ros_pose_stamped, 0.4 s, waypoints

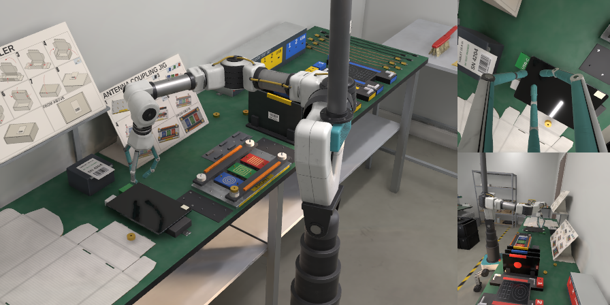R 641 -6 84, 20 -6 -98, -92 32 -21, 33, tips 0 -23 200, 20 11 199, -19 12 199. Base. Camera -358 1534 1368, 33 -77 -55, -92 -40 0
pose: {position: {x: 0.6406, y: -0.0056, z: 0.0836}, orientation: {x: -0.577, y: 0.810, z: -0.084, w: 0.065}}
gripper: {position: 0.0326}
thumb: {thumb_x: 0.0000, thumb_y: -0.0230, thumb_z: 0.1998}
index: {index_x: 0.0199, index_y: 0.0108, index_z: 0.1992}
middle: {middle_x: -0.0192, middle_y: 0.0117, middle_z: 0.1995}
base: {forward: 0.0000, left: 0.0000, turn_left: 0.000}

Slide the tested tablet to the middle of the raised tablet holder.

pose: {position: {x: 0.7070, y: 0.0164, z: 0.0694}, orientation: {x: -0.601, y: 0.787, z: -0.109, w: 0.083}}
thumb: {thumb_x: 0.0000, thumb_y: -0.0224, thumb_z: 0.1993}
index: {index_x: 0.0199, index_y: 0.0103, index_z: 0.1991}
middle: {middle_x: -0.0193, middle_y: 0.0117, middle_z: 0.1994}
base: {forward: 0.0000, left: 0.0001, turn_left: 0.000}
